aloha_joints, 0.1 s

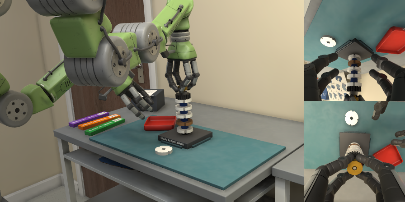R joints -21 25 58 27 125 141 52, 587 3 1069, 0 0 -100, -8 100 0, 2, tips 20 -7 146, 18 11 146, -18 9 145, -18 -8 145. L joints 0 -26 46 98 60 -108 -94, 497 90 1007, 44 -43 -79, 70 71 0, 65, tips 18 41 146, 18 -41 146, -18 -41 146, -18 41 146. Torso joints 805. Base. Camera -279 -789 1353, 65 71 -27, 72 -69 -7
[0.000, -0.454, 0.806, 1.710, 1.053, -1.887, -1.639, 0.52, 0.018, 0.041, 0.146, 0.018, -0.041, 0.146, -0.018, -0.041, 0.146, -0.018, 0.041, 0.146, -0.375, 0.438, 1.006, 0.471, 2.187, 2.468, 0.910, 0.02, 0.020, -0.007, 0.146, 0.018, 0.011, 0.146, -0.018, 0.009, 0.145, -0.018, -0.008, 0.145, 0.805, 0.000, 0.000, 0.000]

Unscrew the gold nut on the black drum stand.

[0.000, -0.457, 0.806, 1.712, 1.052, -1.887, -1.639, 0.52, 0.018, 0.041, 0.146, 0.018, -0.041, 0.146, -0.018, -0.041, 0.146, -0.018, 0.041, 0.146, -0.379, 0.432, 1.078, 0.373, 2.223, 2.409, 0.451, 0.00, 0.019, 0.001, 0.141, 0.018, -0.004, 0.139, -0.018, -0.003, 0.139, -0.018, 0.004, 0.140, 0.805, 0.000, 0.000, 0.000]
